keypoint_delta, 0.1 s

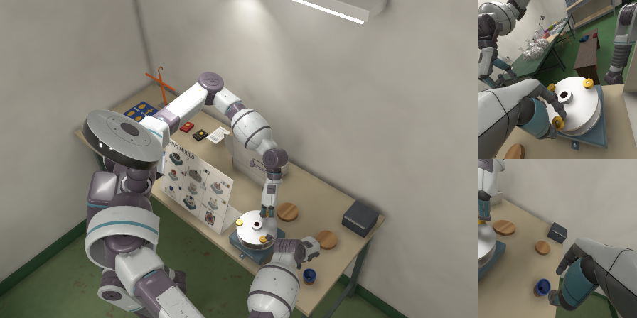R 191 1457 839, 0 100 0, 78 0 63, 22, tips 21 29 153, 22 88 155, 9 54 93. L 64 1502 1105, 0 100 1, 11 -1 99, 0, tips 3 -44 153, 40 -72 155, 9 -55 88. Base. Camera 2440, -3 72 69, 100 4 0

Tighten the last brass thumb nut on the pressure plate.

R500500500t500500500i500499500m500500500 L501500499499501505498501495t501505500i500495500m500500499
